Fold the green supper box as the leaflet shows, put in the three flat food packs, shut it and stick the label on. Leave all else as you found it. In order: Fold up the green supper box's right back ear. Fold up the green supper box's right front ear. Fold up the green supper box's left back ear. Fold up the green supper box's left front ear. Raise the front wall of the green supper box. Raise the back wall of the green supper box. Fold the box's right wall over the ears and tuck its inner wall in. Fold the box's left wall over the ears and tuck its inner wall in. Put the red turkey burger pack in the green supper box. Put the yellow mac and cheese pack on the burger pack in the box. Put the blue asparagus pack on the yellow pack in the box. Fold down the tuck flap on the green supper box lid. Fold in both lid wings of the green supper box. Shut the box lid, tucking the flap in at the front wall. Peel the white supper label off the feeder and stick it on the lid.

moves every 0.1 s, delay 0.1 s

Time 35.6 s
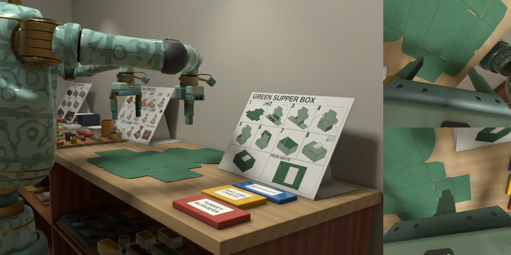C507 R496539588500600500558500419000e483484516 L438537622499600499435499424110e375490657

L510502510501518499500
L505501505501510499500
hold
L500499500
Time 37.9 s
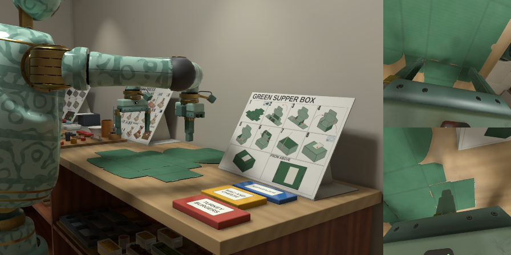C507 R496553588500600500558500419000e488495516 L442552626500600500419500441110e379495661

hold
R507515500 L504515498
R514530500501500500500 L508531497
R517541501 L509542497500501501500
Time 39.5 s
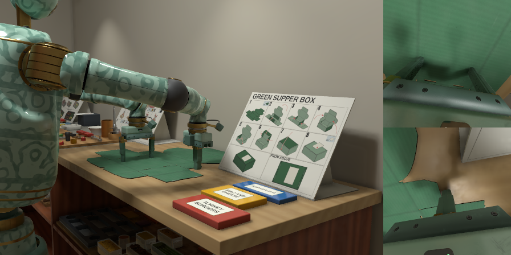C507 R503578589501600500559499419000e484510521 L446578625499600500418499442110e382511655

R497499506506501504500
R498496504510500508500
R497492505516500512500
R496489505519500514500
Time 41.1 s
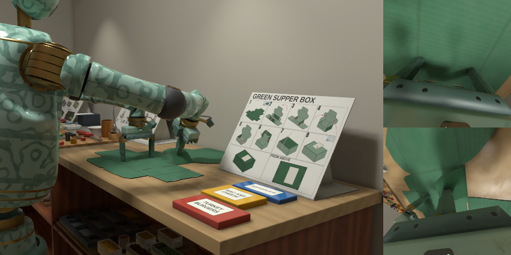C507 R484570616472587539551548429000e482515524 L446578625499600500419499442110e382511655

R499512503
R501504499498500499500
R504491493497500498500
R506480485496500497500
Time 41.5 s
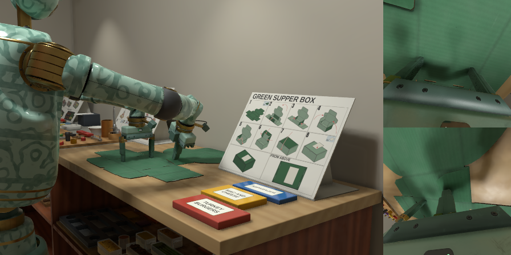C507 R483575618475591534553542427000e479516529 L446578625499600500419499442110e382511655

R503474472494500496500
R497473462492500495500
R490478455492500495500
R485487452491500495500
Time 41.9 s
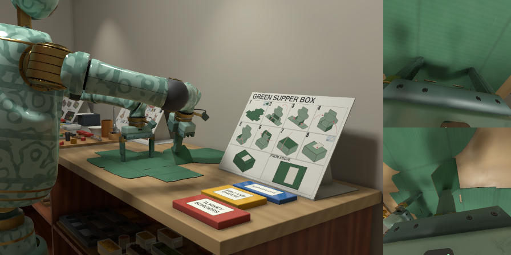C507 R483564607481594527555533423000e485509520 L446578625499600500419499442110e382511655

R482496451491500495500
R479502452491500495500
R477508452491500495500
R476513453491499495500
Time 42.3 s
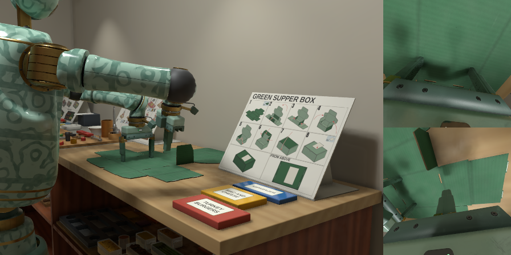C507 R475561586490598516557519420000e489503505 L446578625499600500419499442110e382511655

R476514454491499494500
R477515456491500495500
R479518461493500497500
R482521468496500499500
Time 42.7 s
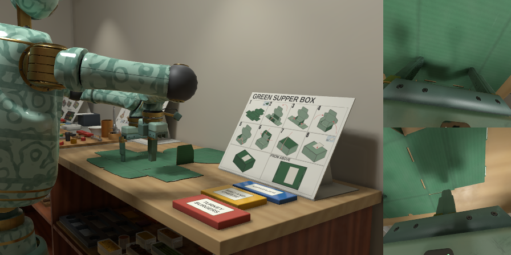C507 R465567566499600504558504419000e490501497 L446578625499600500419499442110e382511655

R488523480
R494522492499500500500
R498518498
R500512500
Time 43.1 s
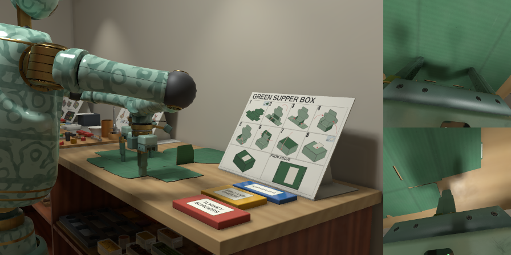C507 R459576557500600501558501419000e489506492 L446578625499600500419499442110e382511655

hold
R500505500
hold
hold
R497504504
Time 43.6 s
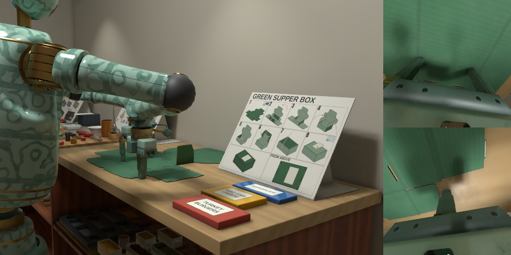C507 R459578557500600500558500419000e489507493 L446578625499600500419499442110e382511655

R494504508
R493503510
R495502508501500501500
R498499505506499504500
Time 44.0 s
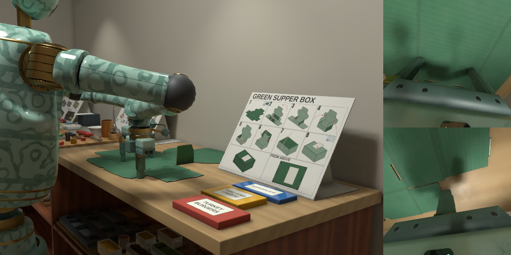C507 R457578559501600500558500418000e489507495 L446578625499600500419499442110e382511655

R498496503511499508500
R498492504515500512500
R497489505519500515500
R496487506521500516500
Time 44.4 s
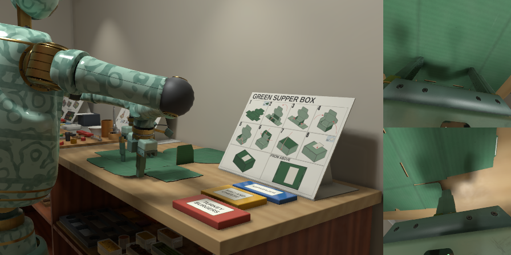C507 R457576559488598516557520421000e487509486 L446578625499600500418499442110e382511655

R495484509521500515500
R492480514519500513500
R488478519515500511500
R484481525510500507500
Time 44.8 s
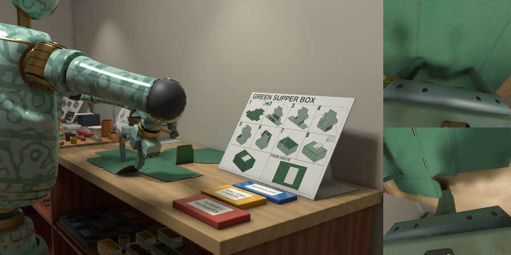C507 R454569563469585543550553431000e483510470 L446578625499600500418499443110e382511655

R480486529505500504500
R476495534499500500500
R474504536494500496500
R477515532492500494500
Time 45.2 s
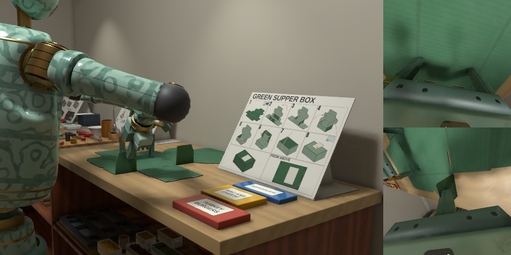C507 R445564576467582546548557433000e485512479 L446578625499600500418499443110e382511655

R483522524492500494500
R490522515493500495500
R495518508495500496500
R498512503
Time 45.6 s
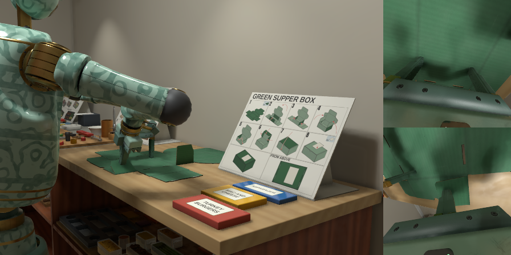C507 R438573586474589536552545427000e486517501 L446578625499600500418499443110e382511655

R501505500499500499500
R504492495
R507480490499498499500
R509470487497490497500
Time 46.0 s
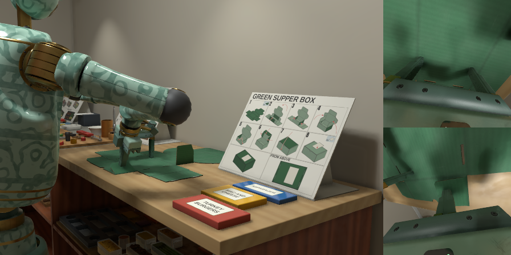C507 R438573585475590535553543427000e486517502 L446578625499600500418499443110e382511655

R508463487495479494500
R505461490493472492500
R502465492492471492500
R502478496494481494500
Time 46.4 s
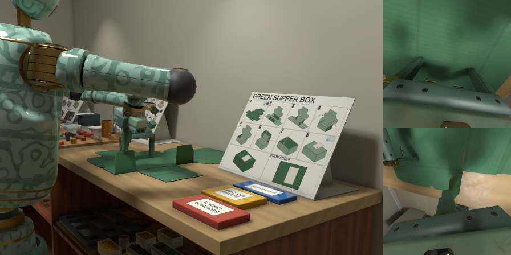C507 R441557579476595520577531445000e489504504 L446578625499600500418499443110e382511655

hold
R501499500499498500500
hold
hold
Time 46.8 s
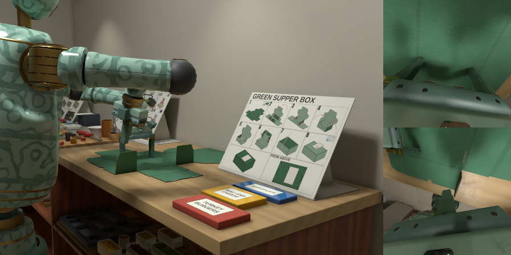C507 R442553578477597513584526453000e489498508 L446578625499600500418499443110e382511655

hold
hold
hold
R501501501
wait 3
R501500500500500500540 L496496502500487499460
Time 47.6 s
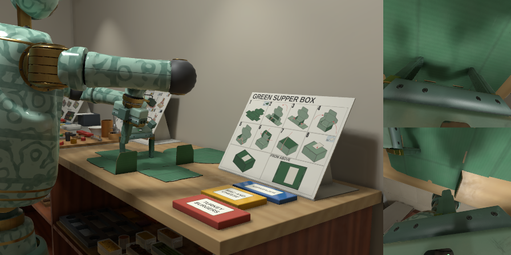C507 R442553579477597513584526453000e489498508 L446578625499600500418499443110e382511655

R502500502500498500540 L492484509500473499460
R508499511500489497540 L491474525500461499460
R515498522501477494540 L491474540500453500460
R523502533501466492540 L493482550499450500460
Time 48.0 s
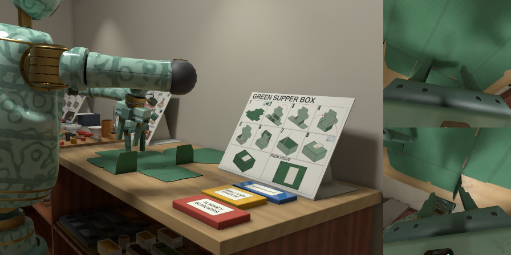C507 R444553582479597510590524463069e489497510 L443571632500600500451500413053e378506659

R528509539501458490529 L497491554499450500463
R527521538501455488500 L500499555500449500500
R523531534502456488500 L503504554500451500500
R518537526502461490500 L505511548500460500500
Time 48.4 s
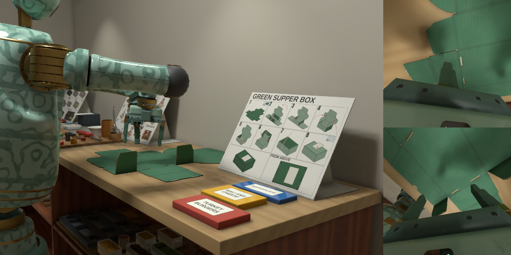C507 R455557596488599502598511515110e484501526 L442567653500600500516500401000e372500664

R513537518501468491500 L505517539501471500500
R507533510501481494500 L504521524501484500500
R503527504 L503522510
R501521501 L501518502
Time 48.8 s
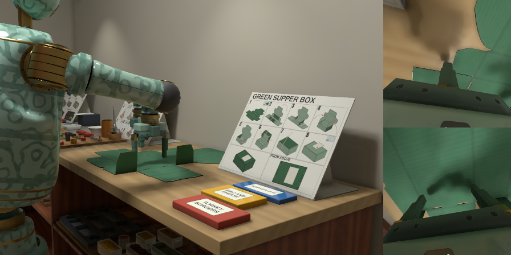C507 R461574605499600500581501559110e478512534 L445575670499600499559500419000e375503662

R500516500 L501511499
R499509500 L500505499
hold
hold
